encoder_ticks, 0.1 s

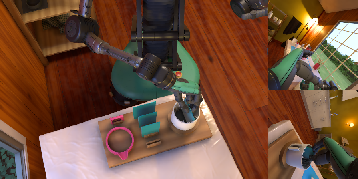R joints 53 19 -47 95 63 -63 -72, 546 69 875, 57 21 -80, -33 94 1, 1, tips 16 39 125, 24 56 126, 7 55 125, -10 42 56, -22 42 51. L joints 11 21 31 142 74 -66 59, 439 217 1142, 35 -93 -13, -93 -33 -17, 96, tips 15 12 123, 21 -106 124, 4 -106 125, -13 -107 122, -28 -104 102. Torso joints 216. Camera 880 -88 1716, -44 -3 -90, 0 100 -3
2648,2265,1508,3133,2765,1337,1226,1,16,39,125,24,56,126,7,55,125,-10,42,56,-22,42,51,2173,2286,2404,3659,2889,1297,2720,96,15,12,123,21,-106,124,4,-106,125,-13,-107,122,-28,-104,102,216

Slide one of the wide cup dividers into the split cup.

2648,2265,1508,3133,2765,1337,1227,5,15,37,125,23,59,126,7,58,125,-11,42,57,-22,42,50,2173,2286,2404,3659,2889,1297,2719,96,15,12,123,21,-106,124,4,-106,125,-13,-107,122,-28,-104,102,216
